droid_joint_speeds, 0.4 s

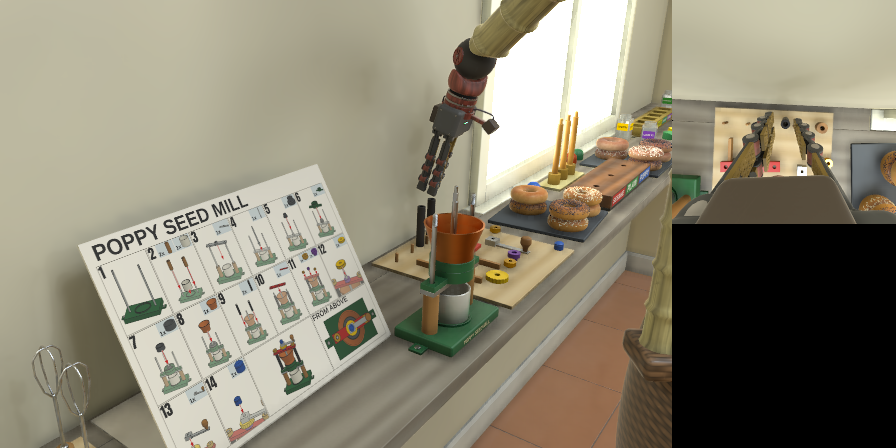R joints -31 28 24 76 13 38 -38, 635 411 141, 14 24 -96, 87 -50 0, 31. Torso joints 249. Base. Camera -717 544 564, 93 5 -36, 6 -100 -1

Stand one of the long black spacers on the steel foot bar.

[0.00, 0.00, 0.00, 0.00, 0.00, 0.00, 0.00, 0.76, 0.000, 0.000, 0.000, 0.000]
